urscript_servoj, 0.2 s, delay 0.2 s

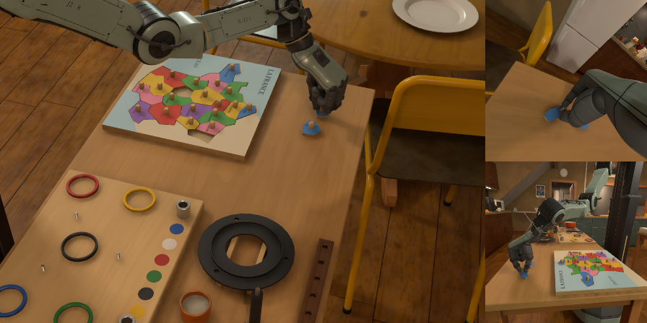R joints -52 43 44 -36 -77 76, 597 493 29, 0 0 -100, 95 -32 0, 0, tips 20 43 149, 22 71 150, 8 53 90, -14 49 80. Torso joints 622. Base. Camera 715 -782 1019, -17 71 -68, 96 27 4
servoj([-0.9162, 0.7591, 0.7739, -0.6240, -1.3422, 1.3298])
rq_move(255)
set_thumb([0.020, 0.043, 0.149])
set_index([0.022, 0.071, 0.150])
set_middle([0.008, 0.053, 0.090])
set_ring([-0.014, 0.049, 0.080])
set_torso([0.622])
set_base([0.000, 0.000, 0.0000])

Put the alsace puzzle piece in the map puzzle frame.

servoj([-0.9186, 0.7225, 0.9233, -0.6151, -1.4179, 1.2395])
set_thumb([0.020, 0.052, 0.146])
set_index([0.023, 0.062, 0.147])
set_middle([0.008, 0.053, 0.083])
set_ring([-0.014, 0.049, 0.074])
set_base([0.000, 0.000, 0.0004])
